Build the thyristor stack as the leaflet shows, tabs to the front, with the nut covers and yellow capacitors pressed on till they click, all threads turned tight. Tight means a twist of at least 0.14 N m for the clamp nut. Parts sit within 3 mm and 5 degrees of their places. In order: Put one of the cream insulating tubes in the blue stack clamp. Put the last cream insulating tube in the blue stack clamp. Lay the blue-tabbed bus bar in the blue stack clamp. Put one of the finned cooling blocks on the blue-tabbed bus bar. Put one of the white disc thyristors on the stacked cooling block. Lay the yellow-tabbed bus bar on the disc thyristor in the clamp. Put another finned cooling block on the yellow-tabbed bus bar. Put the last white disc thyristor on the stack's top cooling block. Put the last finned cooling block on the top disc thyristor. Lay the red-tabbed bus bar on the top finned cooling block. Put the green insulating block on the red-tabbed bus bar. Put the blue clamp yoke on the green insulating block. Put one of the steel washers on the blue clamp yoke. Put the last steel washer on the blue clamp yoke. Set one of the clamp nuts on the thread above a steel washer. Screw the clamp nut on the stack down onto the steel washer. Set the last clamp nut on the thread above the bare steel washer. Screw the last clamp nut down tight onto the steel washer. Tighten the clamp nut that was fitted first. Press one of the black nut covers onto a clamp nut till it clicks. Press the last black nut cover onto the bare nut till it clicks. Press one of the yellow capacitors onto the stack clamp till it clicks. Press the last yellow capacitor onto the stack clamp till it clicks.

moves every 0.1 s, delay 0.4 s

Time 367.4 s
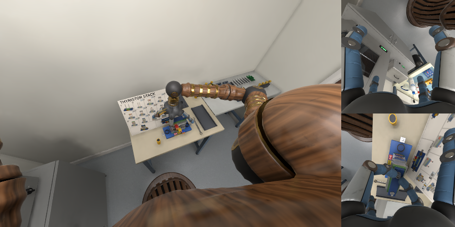C555 R503668355500600499496501600014t500483662i635500666m499517662r365500666e607603354 L370584204500600500593500538196t500610679i610500679m500390679r390500679e382520305 E478555

R501499499500451501500
R500499499500452501500r497500498e498478508
R500499499500452501500i501500499
R500500499500451500500
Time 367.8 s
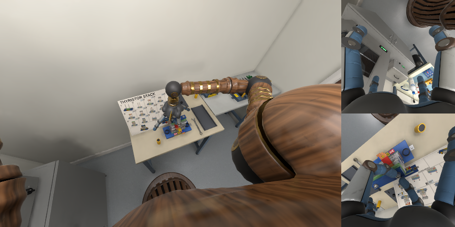C555 R503668355500600499429501570014t500483662i643500660m500517662r357500660e607592359 L370584204500600500593500538196t500610679i610500679m500390679r390500679e382520305 E478555

R500499499500451500500e495477508
R501499499500451501500
R501499499500452501500
R500499499500452501500
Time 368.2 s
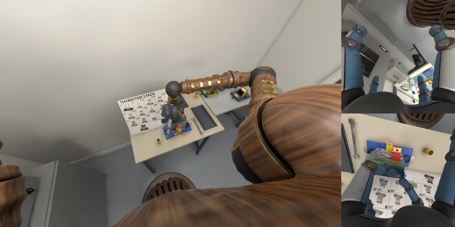C555 R503667355500600499400500504014t500483663i645500658m500517663r354500657e606583362 L370584204500600500593500538196t500610679i610500679m500390679r390500679e382520305 E478555

R500499499500451500500e494481506
R501500499500451500500
R500500499500452501500e495482504
R500499499500452501500
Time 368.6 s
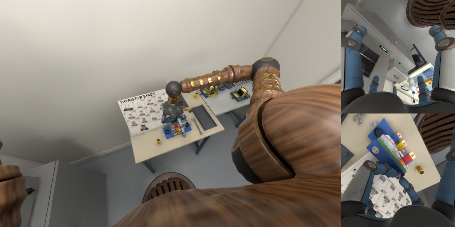C555 R503667355500600499424499435014t500483663i646500658m500517663r354500658e605574364 L370584204500600500593500538196t500610679i610500679m500390679r390500679e382520305 E478555

R501499499500451501500
R501499498500451501500
R501499499500451501500e493483503
R500499499500451501500
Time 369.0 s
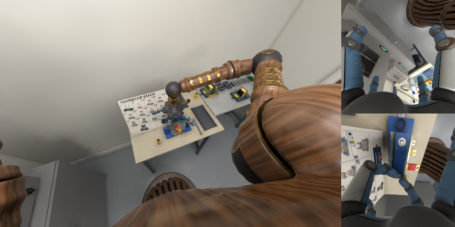C555 R503669355500600499488499401014t500483663i646500658m500517663r354500658e602567366 L370585204500600500593500538196t500610679i610500679m500390679r390500679e382520305 E478555

R500499499501452501500
R500499499501452501500e491483503
R501500499500451500500
R501499500500459500500
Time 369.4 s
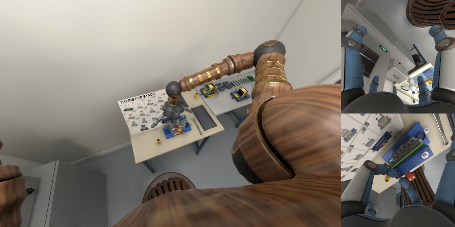C555 R503667355500600499559499419014t500483663i646500658m500517663r354500658e600558367 L370583204500600500593500538196t500610679i610500679m500390679r390500679e382519305 E478555

R500499499500478501500
R500499499
R501499499500500500500
hold
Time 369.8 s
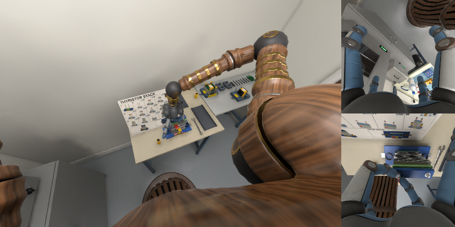C555 R503668355500600499597500475014t500483663i646500658m500517663r354500658e597552368 L370584204500600500593500538196t500610679i610500679m500390679r390500679e382520305 E478555

R500500499500502500500t500505500m500495500
R500500499501506500500
R501500499501515499500t500505500m500494500
R501500499501531499500t500501498m500497497
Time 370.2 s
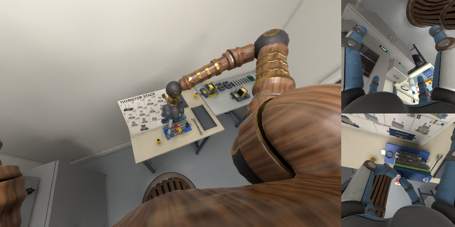C555 R503668355500600499598500481014t500483663i646500658m500517663r354500658e597552368 L370584204500600500593500538196t500610679i610500679m500390679r390500679e382520305 E478555

R501501499500543499500t500505495i495500504m500492493r503500502e503513500
R501501499500548500500t500508493i492500506m500488489r507500506
R501500500500549499500t500505496i492500506m500493494r508500506
R500500499500548499500t500504497i493500505m500494496r508500506
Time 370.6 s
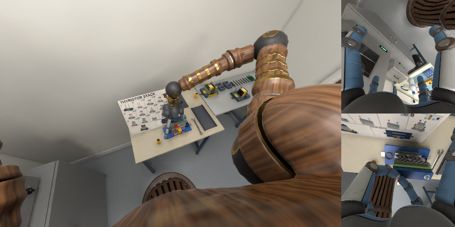C555 R503668355500600500590500457007t500487664i646500658m500514664r354500658e598554368 L370584204500600500593500538196t500610679i610500679m500390679r390500679e382520305 E478555

R500500499500548499500t500505497i495500504m500493495r508500506e504515499
R500500499500548500500i495500504m500492495r508500505
R500500499500548500500i495500504r507500505
R501500499500548499500t500505496i494500504m500492494r505500503
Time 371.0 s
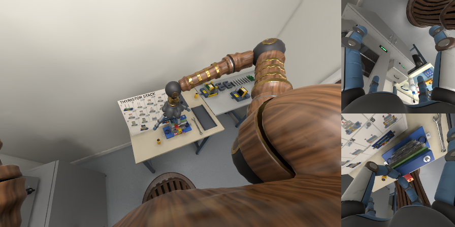C555 R503668355501600499538499408006t500487662i637500664m500513662r363500665e600561367 L370584204500600500593500538196t500610679i610500679m500390679r390500679e382520305 E478555

R500500499500548499500i493500504m500491494r504500502e504518497
R500500499500548499500
R500501499500548499500e504517497
R500501499500548500500t500506496i498500502m500489493r502500501
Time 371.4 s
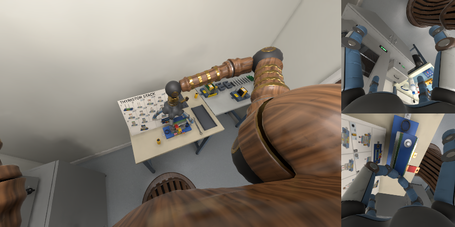C555 R503668355501600498467499406006t500487662i631500669m500514663r371500670e603569365 L370584204500600500593500538196t500610679i610500679m500390679r390500679e382520305 E478555

R501500499500548500500t500507495i497500502m500489492r503500502
R501501499500548499500e503519495
R500501499500548499500t500508494i496500502m500487490r504500502
R500501499500548499500i496500502r504500502
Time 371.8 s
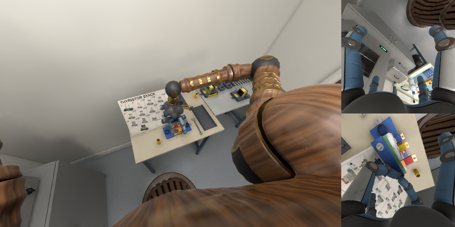C555 R503667355500600498412499452006t500487662i626500672m500513662r374500672e605576363 L370584204500600500593500538196t500610679i610500679m500390679r390500679e382520306 E478555

R500501499500548500500t500509493i495500502m500486489r505500502e503522493
R500501499500548500500i495500502r504500502
R501501499500548500500e503521492
R501501499500548499500i498500501r503500502
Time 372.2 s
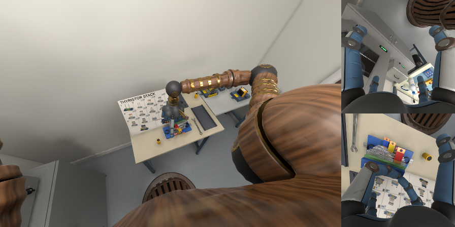C555 R503668355500600498403500524006t500487662i622500674m500513662r378500674e607586361 L370584204500600500593500538196t500610679i610500679m500390679r390500679e382520306 E478555

R500501499500548499500
R500501499500549500500e499524491
R501501499500550500500
R501501499500551499500
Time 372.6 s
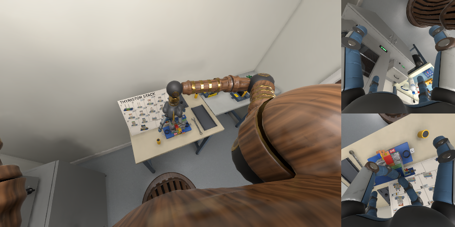C555 R503668355499600498443501582006t500487662i617500676m500513662r382500676e608594357 L370584204500600500593500538196t500610679i610500679m500390679r390500679e382520306 E478555

R501501499500551499500e496528489
R501501499500550500500
R501501499500547500500
R501501499500529499500e494515494
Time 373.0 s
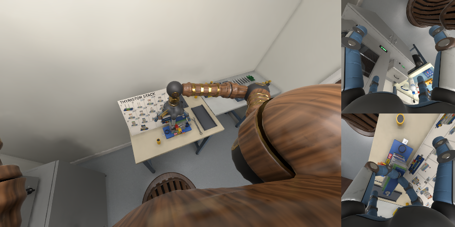C555 R503668355498600499516501599006t500487662i617500676m500513662r384500677e608606353 L370584204500600500593500538196t500610679i610500679m500390679r390500679e382520306 E478555

R501501499500510499500
hold
hold
R501500499t500507495i499500501m500489492e501494504
